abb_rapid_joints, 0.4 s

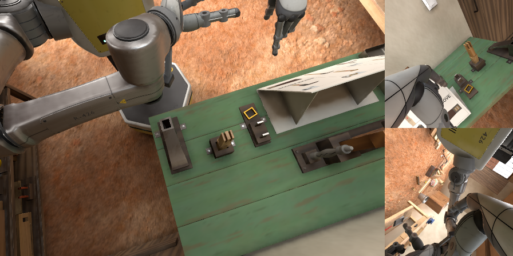R joints 103 44 -82 110 5 35 1, 408 199 377, 13 98 -15, -98 10 -20, 104, tips 9 -10 133, 26 112 135, 6 113 135, -11 43 71. L joints 1 106 26 137 101 -64 33, 465 350 251, -1 0 -100, -92 39 1, 73, tips 9 10 133, 17 -111 135, 6 -47 80, -11 -43 71. Torso joints 544. Base. Camera 702 -28 692, -25 11 -96, 52 85 -4
T_ROB_R: MoveAbsJ [103.4,44.2,-82.2,109.9,5.1,34.8,1.2], vmax, fine, tool0;
T_ROB_R: g_MoveTo 103.7;
T_ROB_R: Set_thumb [8.7,-10.1,133.0];
T_ROB_R: Set_index [25.9,112.3,134.9];
T_ROB_R: Set_middle [6.5,112.8,135.3];
T_ROB_R: Set_ring [-10.5,43.2,71.3];
T_ROB_L: MoveAbsJ [0.8,105.6,25.7,136.5,101.0,-64.0,32.5], vmax, fine, tool0;
T_ROB_L: g_MoveTo 72.9;
T_ROB_L: Set_thumb [8.7,10.1,133.0];
T_ROB_L: Set_index [16.7,-110.7,134.8];
T_ROB_L: Set_middle [6.4,-47.3,80.1];
T_ROB_L: Set_ring [-10.8,-43.0,71.4];
Set_torso [544.0];
Set_base [0.0,0.0,0.0];

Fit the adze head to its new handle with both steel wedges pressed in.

T_ROB_R: MoveAbsJ [115.7,40.5,-90.8,110.8,32.1,0.2,20.5], vmax, fine, tool0;
T_ROB_R: Set_thumb [8.8,-9.9,133.1];
T_ROB_R: Set_middle [6.5,112.7,135.4];
T_ROB_R: Set_ring [-10.8,43.9,71.3];
T_ROB_L: MoveAbsJ [0.7,105.6,25.6,136.6,100.9,-63.8,32.6], vmax, fine, tool0;
T_ROB_L: g_MoveTo 72.8;
T_ROB_L: Set_thumb [8.8,9.9,133.1];
T_ROB_L: Set_index [16.6,-112.5,134.8];
T_ROB_L: Set_middle [6.4,-47.3,80.0];
T_ROB_L: Set_ring [-10.8,-43.0,71.3];
Set_base [0.3,0.0,0.0];
